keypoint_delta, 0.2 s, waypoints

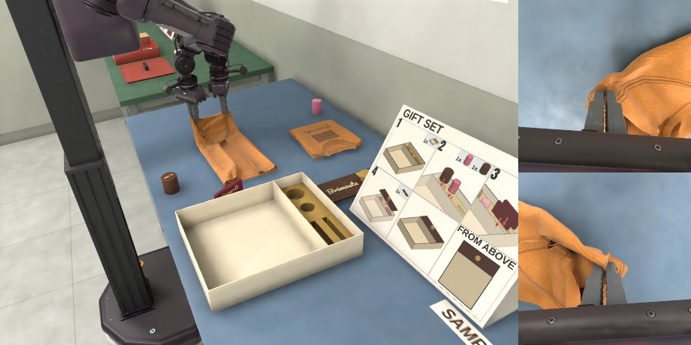R -293 633 1393, 0 100 4, -77 -3 64, 4. L -187 633 1441, -1 100 3, -4 3 -100, 2. Base. Camera 706, -5 54 84, 100 9 0

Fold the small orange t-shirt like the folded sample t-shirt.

R501495498496499503503499497 L502494496499500506499500497 B500500500
